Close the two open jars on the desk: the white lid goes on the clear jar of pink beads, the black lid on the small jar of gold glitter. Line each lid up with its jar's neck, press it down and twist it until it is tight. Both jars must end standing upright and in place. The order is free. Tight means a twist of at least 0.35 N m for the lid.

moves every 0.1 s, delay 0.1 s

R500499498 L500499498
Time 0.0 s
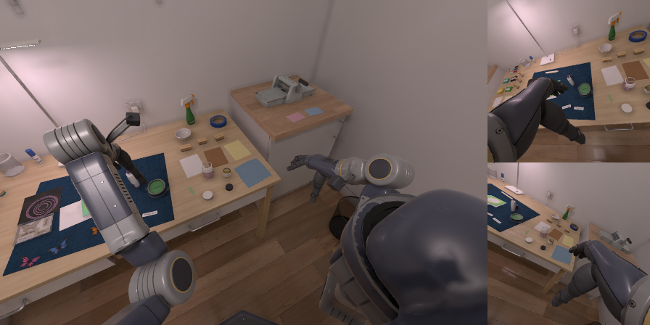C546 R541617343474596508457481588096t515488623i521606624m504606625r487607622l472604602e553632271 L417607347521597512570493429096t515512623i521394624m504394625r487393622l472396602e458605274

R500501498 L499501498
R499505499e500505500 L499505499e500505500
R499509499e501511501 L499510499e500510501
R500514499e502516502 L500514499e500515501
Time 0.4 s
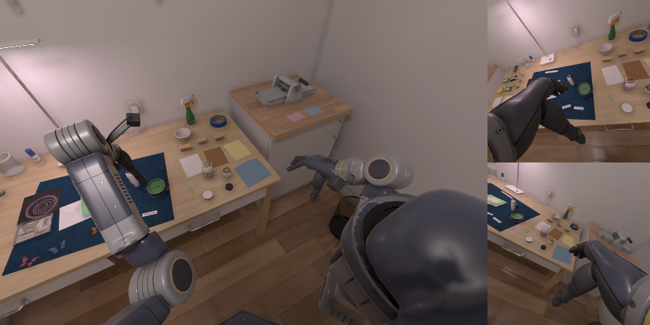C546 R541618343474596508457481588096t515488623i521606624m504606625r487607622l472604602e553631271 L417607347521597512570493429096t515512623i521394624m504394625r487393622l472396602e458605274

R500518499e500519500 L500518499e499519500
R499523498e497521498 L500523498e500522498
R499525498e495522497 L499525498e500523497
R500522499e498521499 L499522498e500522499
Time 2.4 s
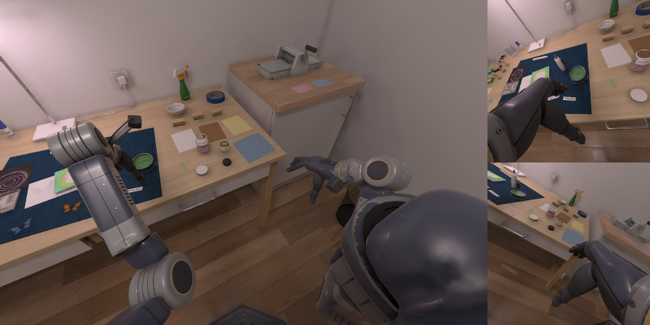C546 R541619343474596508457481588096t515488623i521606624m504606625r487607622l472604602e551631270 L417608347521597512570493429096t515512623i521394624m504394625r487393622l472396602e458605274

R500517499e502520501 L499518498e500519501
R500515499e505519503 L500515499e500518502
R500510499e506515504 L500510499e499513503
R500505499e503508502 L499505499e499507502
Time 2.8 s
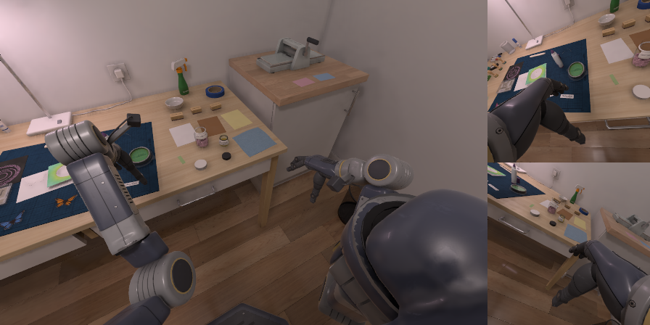C546 R542618343474596508457481588096t515488623i521606624m504606625r487607622l472604602e552631270 L417607347521597512570493429096t515512623i521394624m504394625r487393622l472396602e458605274

hold
L500500498
hold
R499500499
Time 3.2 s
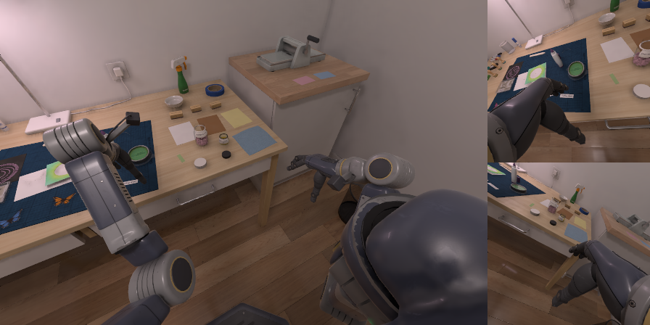C546 R542617343474596508457481588096t515488623i521606624m504606625r487607622l472604602e553632271 L417606347521597512570493429096t515512623i521394624m504394625r487393622l472396602e458605275

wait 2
Ri501500500r500492501l500499501
Ri502500500m501500500r500462496l502480507
Rm502500500r502437471l505448498
Rm502500500r502447450l507438471
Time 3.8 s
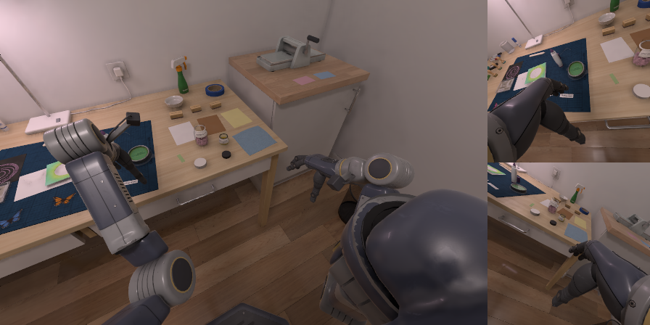C546 R541617343474596508457481588096t515488623i522605624m504606625r487593623l472599605e553632271 L417606347521597512570493429096t515512623i521394624m504394625r487393622l472396602e458605275

Ri501500500r502474452l505459452
Rr501496473l502487464
Rl500500483
Rr500500497
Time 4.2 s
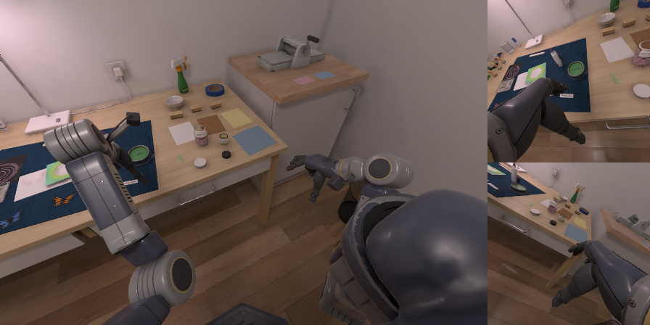C546 R541617343474596508457481588096t515488623i524605624m506606625r490540569l478538565e553632271 L417606347521597512570493429096t515512623i521394624m504394625r487393622l472396602e458605275

Rl500501497
Rr500500499l501500498 Li501500500r500508501l500501501
Rl501501499 Li502500500m501500500r500538496l502520507
Lm502500500r502563471l505552498
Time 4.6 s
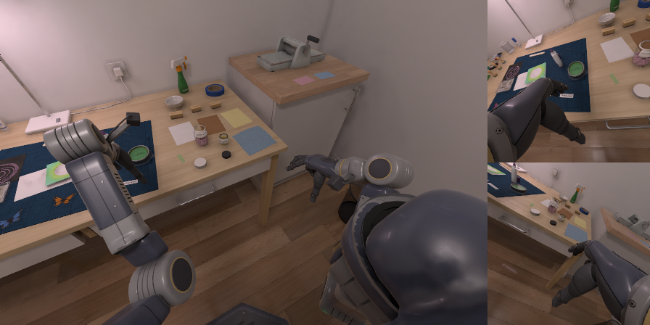C546 R541617343474596508457481588096t515488623i524605624m506606625r490540566l479539560e553632271 L417606347521597512570493429096t515512623i522395624m504394625r487399622l472397603e458605274

Lr502553450l507562471
Li501500500r502526452l505541452
Lr501504473l502513464
Ll500500483
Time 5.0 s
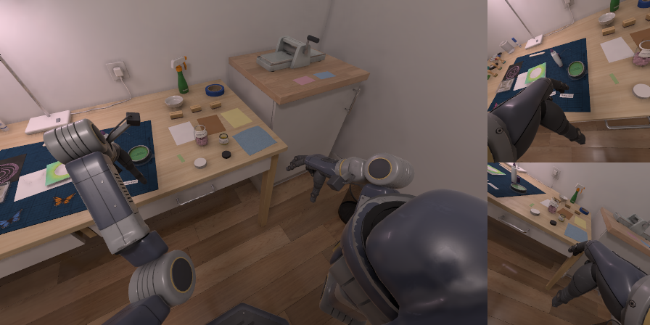C546 R541617343474596508457481588096t515488623i524605624m506606625r490540566l479539560e553632271 L417606347521597512570493429096t515512623i523395624m506394625r489460572l479463570e458605274

hold
R493499501501499500500t500508501i500489501m500492500 L499501500501501499500t500492501i500511501m500508500r500500499l501499497
R482498505502498499500t500512501i500485501m500488500 L498502501503503497500t500488501i500515501m500512500
R468496510503496498500t500512501i500487500m500488500 L496504503505506494500t500488501m500512500
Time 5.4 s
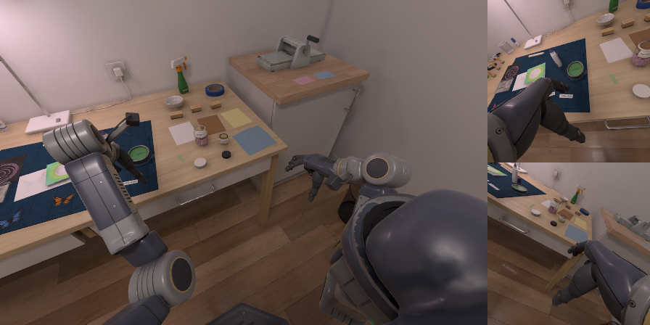C546 R539617344474596508456481588093t515492624i524598626m506602625r490540566l479539560e553632271 L417607347523597512569493428093t515508624i524402626m506398625r490460567l479461561e458606275

R455495515504494497500t500512500i500490500m500488500 L494505505506509492500t500495500i500504500m500505500l500500499
R449495517505494497500t500506500i500495500m500490500 L494506506507510491500t500496500i500501500m500505500
R448496518506494498500t500506500i500496500m500495500 L494507506508509491500t500492501i500504500r500500499l500500499
R448495518506494498500 L495507506508509491500t500497500i500501500
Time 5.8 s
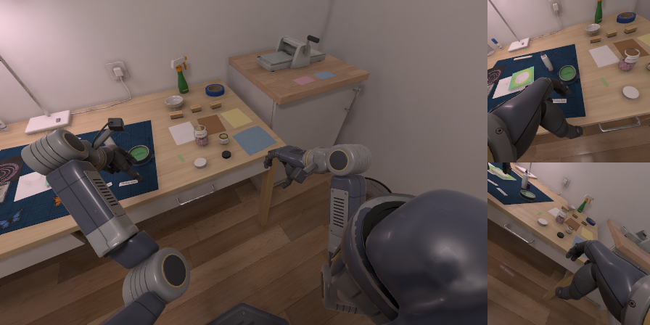C546 R520616351478597512448478582067t515505624i524586625m506587625r490540566l479539560e554631276 L415609350536592517558492419075t515498624i524409625m506408625r490460566l479461560e455606275

R448495518505494498500t500513500i500494500m500495499r500500498l500500498 L495506506508510491500t500493500i500503500m500503500
R448495518505494498500t500503500i500498500m500498500r500501500l500500499 L495506507508510491500t500502500i500498500m501500500
R448495518506493498500t501511499i500495500m500493499r500500498l500500498e502487536 L494506507508510491500
R448495518506493498500t500495500i500503500m500501500r500500501l500500501e499485537 L494507506507509491500t500504500m500499500
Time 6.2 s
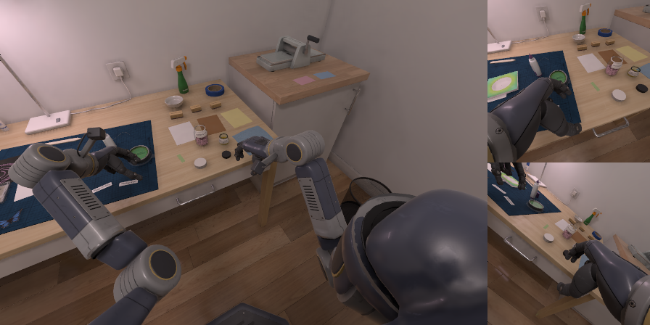C546 R497614360480597517439474575055t515513624i524582625m506584625r490540565l479539559e555628288 L414612354551583521545495411068t515494625i524411625m506410625r490460566l479461559e451605276

R448495518505494498500t500495500 L495507506507509490500
R448495518505494498500 L495506507508510490500r500500501
R448495518506494498500 L495506507508510491500
R453500518506494498500 L495507506508509491500
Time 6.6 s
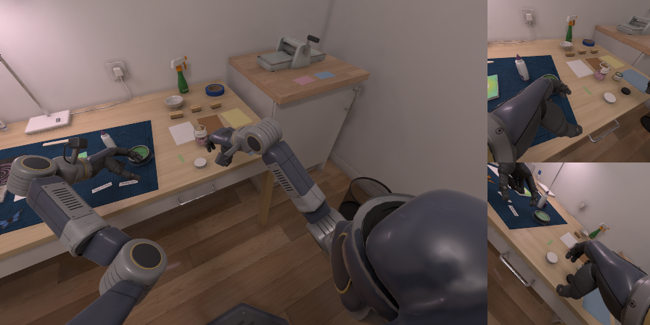C546 R474612369482596522431472566060t515509624i524585625m506584625r490540566l479539560e553620305 L412615357566572520530499405072t515497625i524410625m506410625r490460566l479461559e444603278

R461507519504496499500 L495507506508509491500
R473512517503498500500 L495507507507509491500
R486514513501499500500 L496507507507510491500
R496511508 L496505506507509492500
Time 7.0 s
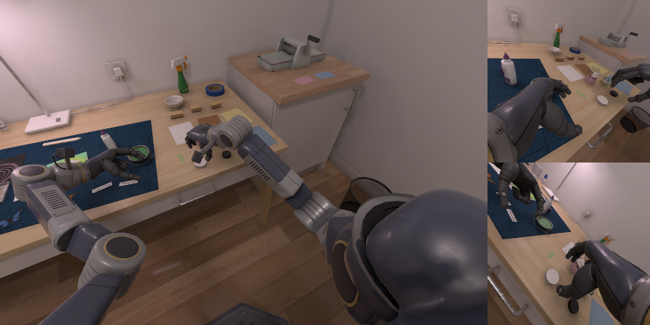C546 R459616376483595525426470561061t515509624i524585625m506585625r490540566l479539560e545615314 L411618361578560517516507402072t515497625i524410625m506410625r490460566l479461559e435600280

R499506504 L497504505506506494500
L499502503504504496500
L500500500
hold
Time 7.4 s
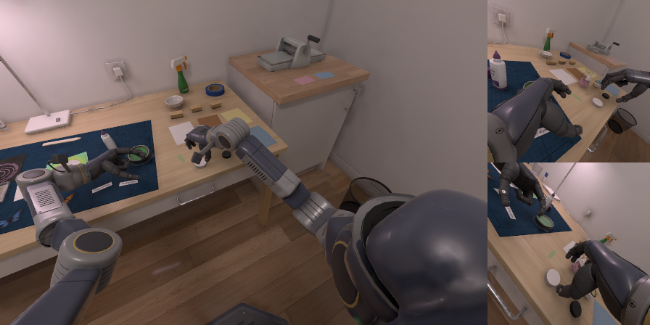C546 R458618378483595525426470561061t515509624i524585625m506585625r490540566l479539560e545615314 L410619363585552513508513401072t515497625i524410625m506410625r490460566l479461559e425595280

hold
hold
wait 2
L501499498
R501499498
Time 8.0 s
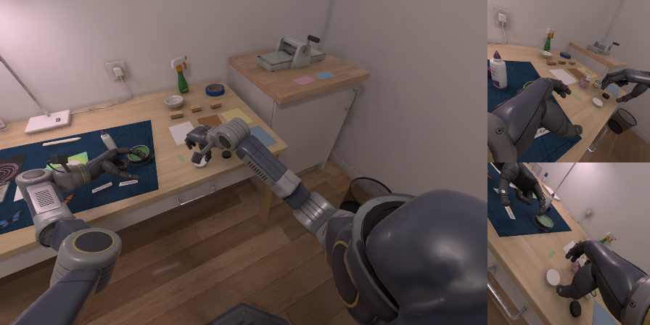C546 R459618378482595525427470561061t515509624i524585625m506585625r490540566l479539560e545615313 L410619363584552514508513401072t515497625i524410625m506410625r490460566l479461559e425595280

hold
hold
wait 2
Le495504496
Le492509492
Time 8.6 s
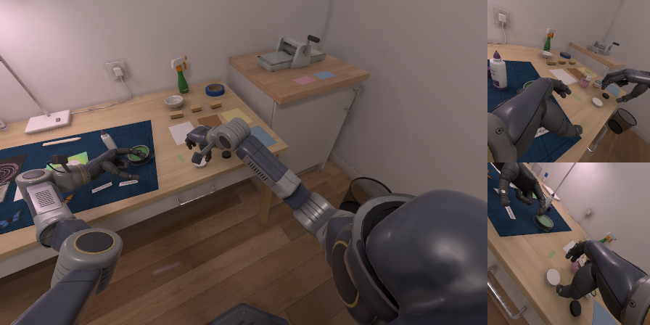C546 R459618378482595525427470561061t515509624i524585625m506585625r490540566l479539560e545615313 L410619363584552514508513401072t515497625i524410625m506410625r490460566l479461559e425595280

Le491510491
Le491508491
Le490507491
Le489507491
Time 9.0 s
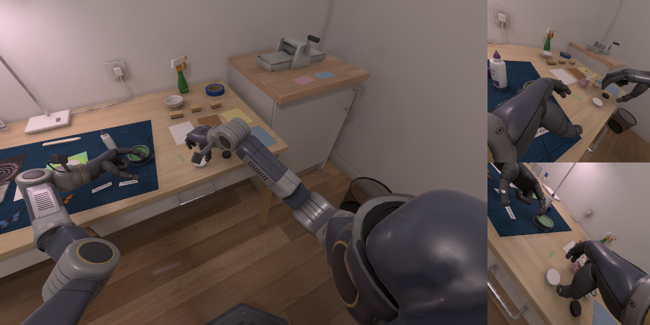C546 R459618378482595525427470561061t515509624i524585625m506585625r490540566l479539560e545615313 L410619363584552513508513401072t515497625i524410625m506410625r490460566l479461559e423600277

Le489506491
hold
hold
R500500500
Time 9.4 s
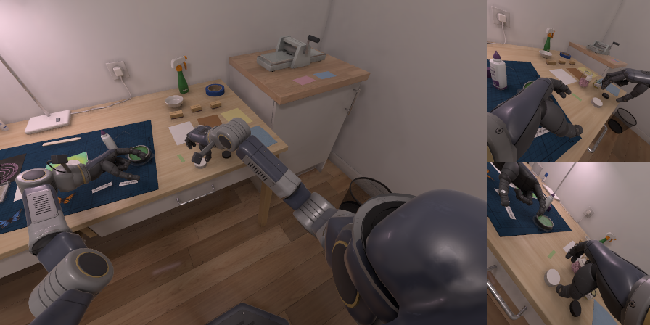C546 R459618378482595525427470561061t515509624i524585625m506585625r490540566l479539560e545615313 L410619363584552513508513401072t515497625i524410625m506410625r490460566l479461559e419602273

R498504502497500498500
R497510504494500495500
R495515507491500493500e492485517
R493519508488500492500e488481519
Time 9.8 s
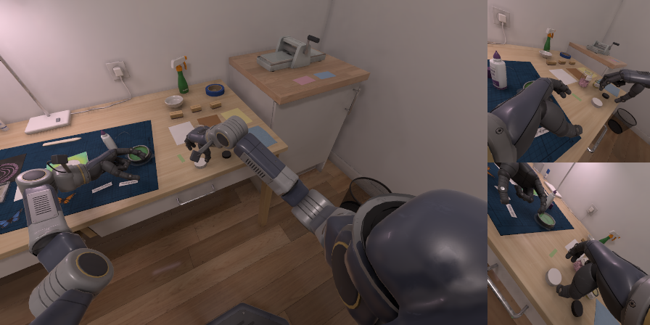C546 R458621379486597521426476562061t515509624i524585625m506585625r490540566l479539560e543613316 L410619363584552514508513401072t515497625i524410625m506410625r490460566l479461559e419602273

R494521509487500491500
R494520508488500492500
R496517504493500495500
R499514501
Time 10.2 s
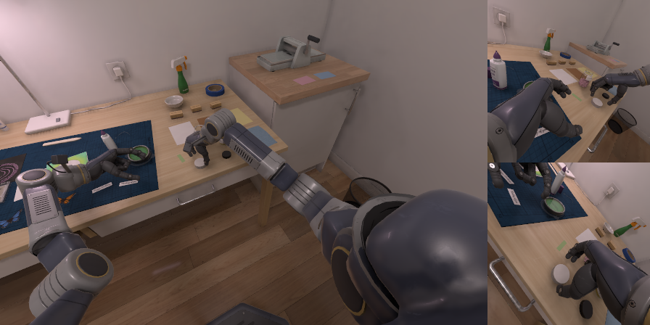C546 R456630383498600502424498565061t515509624i524585625m506585625r490540566l479539560e537605323 L410619363584552514508513401072t515497625i524410625m506410625r490460566l479461559e419603273

R501511499
R501508499
R500505499
R500502499
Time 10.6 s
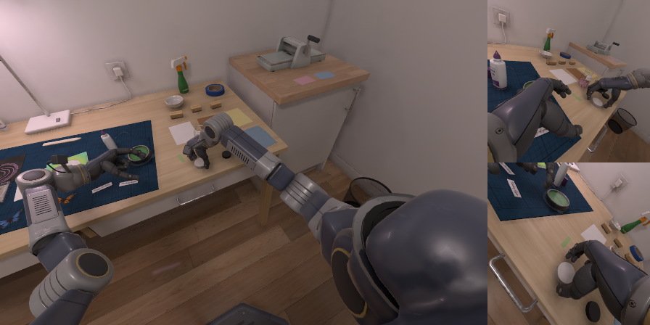C546 R455635383500600500424500565061t515509624i524585625m506585625r490540566l479539560e536606322 L410619363584552514508513401072t515497625i524410625m506410625r490460566l479461559e419603273

hold
hold
Rt500505500i500496500m500496500
Rt500506500i500495500m500495500
Ri500495500
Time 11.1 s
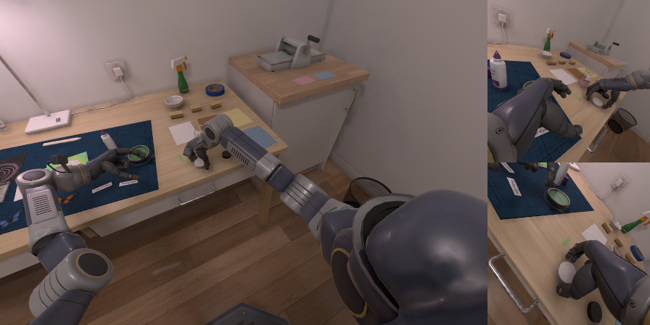C546 R455636383500600500424500565059t515510624i524584625m506584625r490540566l479539560e536607322 L410619363584552514508513401072t515497625i524410625m506410625r490460566l479461559e419603273

Rt500505500i500495500m500496500
Rt500504500i500495500m500496500
Rt500504500i500495500m500496500
Rt500504500i500495500m500496500
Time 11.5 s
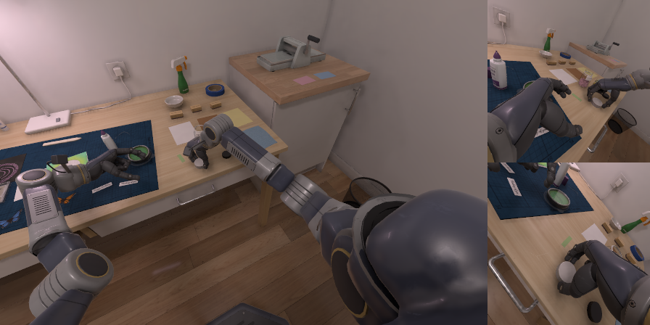C546 R455636383500600500424500565047t515516624i524577625m506578625r490540566l479539560e536607322 L410619363584552514508513401072t515497625i524410625m506410625r490460566l479461559e419603273

Rt500504500i500495500m500496500
Rt500499500i500498500m500501500
Rt501512498i499495499m500496499r500500499l500500499
Rt502525494i499490497m500490497r500500497l500500497
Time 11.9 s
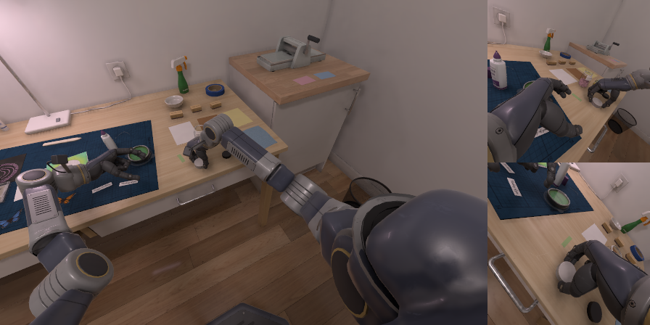C546 R455636383500600500424500565043t515516625i524573626m506576625r490540566l479539560e536607322 L410619363584552514508513401072t515497625i524410625m506410625r490460566l479461559e419603273

Rt503534490i498485496m500485495l501500497
Rt502531491i498484496r500500497
Rt502532491i498482496m500483495r500500497l501501498
Rl501500498
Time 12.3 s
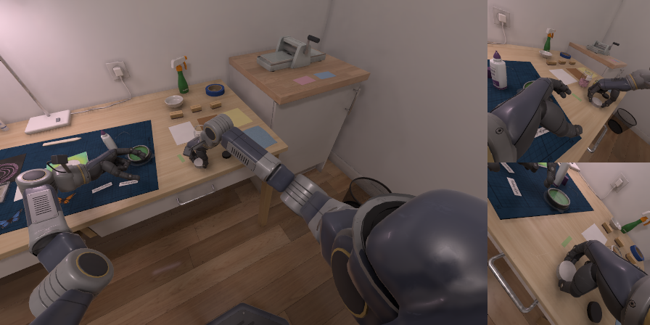C546 R455636383500600500424500565039t515520624i524573625m506575625r490540562l479540557e536607322 L410619363584552514508513401072t515497625i524410625m506410625r490460566l479461559e419603273

Rt503532490m500484495r500500497l500500498
Ri498484496l500500498
Rr500501497l500500498
hold
Rr500501498l500501498
hold
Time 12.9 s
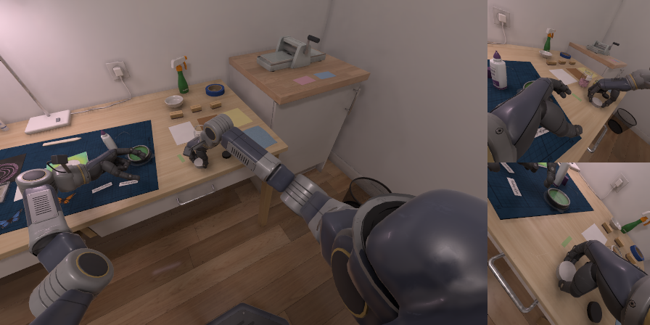C546 R455636383500600500424500565039t515519624i524572625m506574625r490541558l479540553e536607322 L410619363584552514508513401072t515497625i524410625m506410625r490460566l479461559e419603273

R500494499
R500487499r499501499l500501499
R500473499
R501460499500499500500
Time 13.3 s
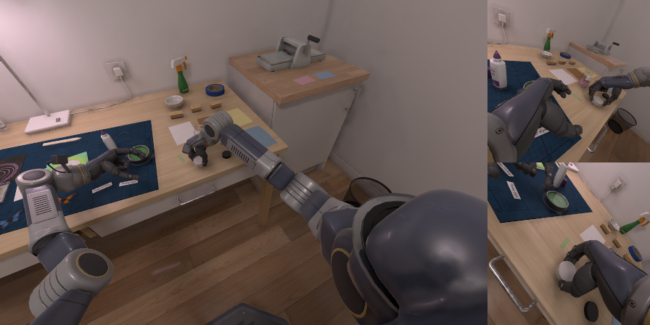C546 R455632383500600500424500565039t515519624i524572625m506574625r490542557l478541551e536606323 L410619363584552514508513401072t515497625i524410625m506410625r490460566l479461559e419603273

R501454501500498500500r500502499
R500455506500498501500e495474517
R499463517500498501500
R498474530500498501500
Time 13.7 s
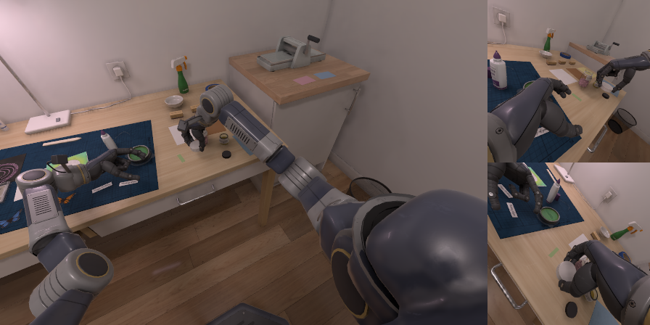C546 R455613385499600501422499563039t515519624i524572625m506574625r490543556l478542551e535597329 L410619363584552514508513401072t515497625i524410625m506410625r490460566l479461559e419602273

R497486537500498501500
R497495540
R497499539500499501500
R497500537501498501500
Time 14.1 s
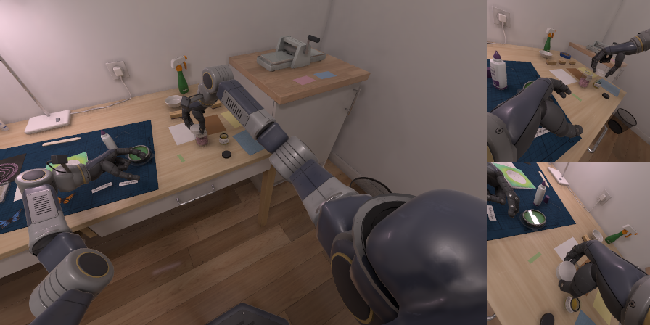C546 R454608402498600499421499561039t515519624i524572625m506574625r490543556l478542551e528585334 L410619363584552514508513401072t515497625i524410625m506410625r490460566l479461559e419602273

R498500531501499501500
R498501523
R499502512501500500500
R500502503
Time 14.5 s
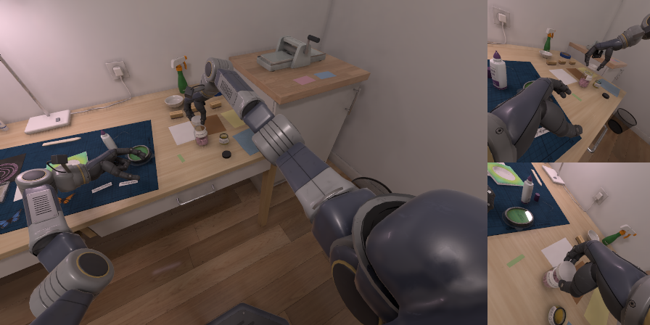C546 R453608415497600499420498560039t515519624i524572625m506574625r490543556l478542551e517570335 L410619363584552514508513401072t515497625i524410625m506410625r490460566l479461559e419603273

hold
hold
R502500498
hold
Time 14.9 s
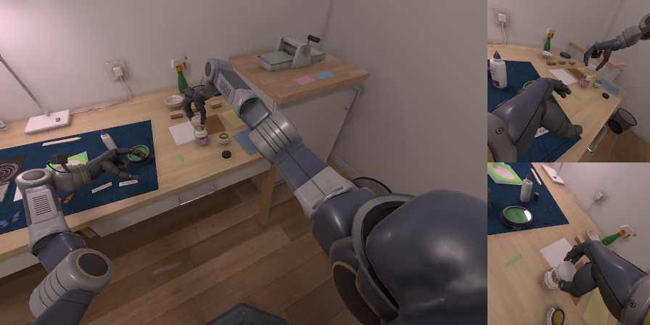C546 R453609415497600500420498559039t515519624i524572625m506574625r490543556l478542551e515568335 L410619362584552514508513401072t515497625i524410625m506410625r490460566l479461559e419603273

R501500498
R501503497
R502506496
R503508497
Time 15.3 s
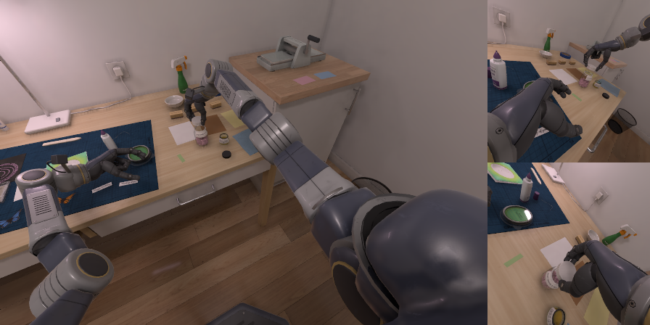C546 R453610415497600500420498560039t515519624i524572625m506574625r490543556l478542551e516569335 L410619363584552514508513401072t515497625i524410625m506410625r490460566l479461559e419603273

R502509497
R501509498
R501509498
R501507497
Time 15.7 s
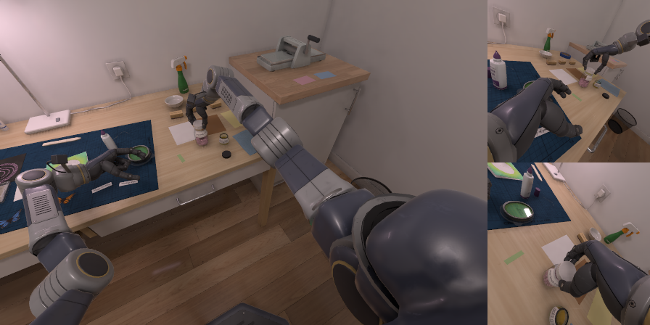C546 R453614415497600500420498560039t515519624i524572625m506574625r490543556l478542551e516572335 L410619363584552514508513401072t515497625i524410625m506410625r490460566l479461559e419603273

R501504497
R501504497t504532490
hold
R501504498
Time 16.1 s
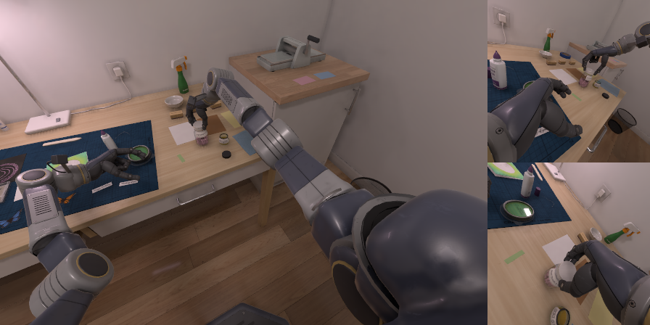C546 R453615415497600500420497559039t515520624i524572625m506574625r490543556l478542551e516573335 L410619363584552514508513401072t515497625i524410625m506410625r490460566l479461559e419603273

hold
hold
hold
hold
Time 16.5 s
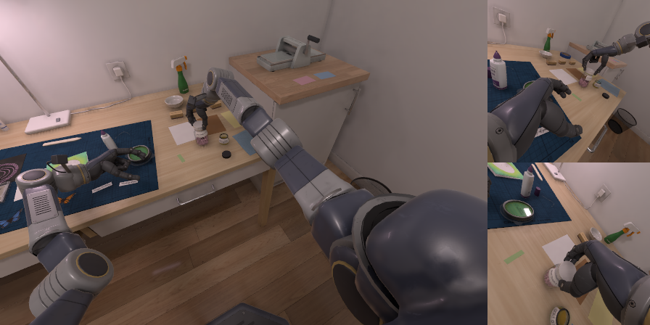C546 R453615415497600500420497559039t515520624i524572625m506574625r490543556l478542551e516573335 L410619363584552514508513401072t515497625i524410625m506410625r490460566l479461559e419603273

hold
R501506497
R501507498500502500500
R501508498499514500500
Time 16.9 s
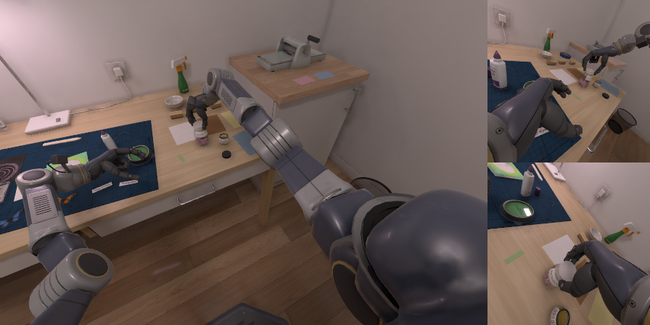C546 R453615415497600501420497560039t515520624i524572625m506574625r490543556l478542551e516573335 L410619363584552514508513401072t515497625i524410625m506410625r490460566l479461559e419603273

R501508497499528500500
R501508497500535500500e499527493
R501508498499541500500e484519489
R500508498499546500500
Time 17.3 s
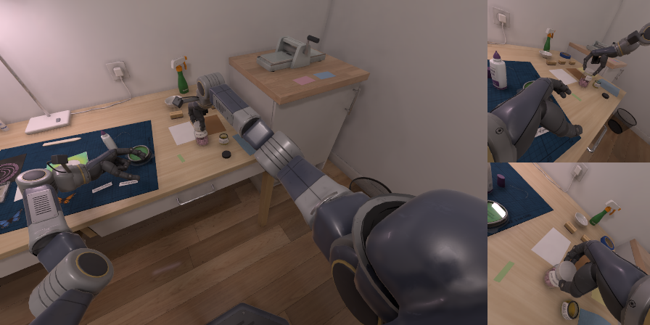C546 R453615416496600502451497587039t515520624i524572625m506574625r490543556l478542551e518581334 L410619363584552514508513401072t515497625i524410625m506410625r490460566l479461559e419603274

R500507498500543499500
R500507498500538499500
R501507499499533499500t506532490i498483495
R501507498499520499500
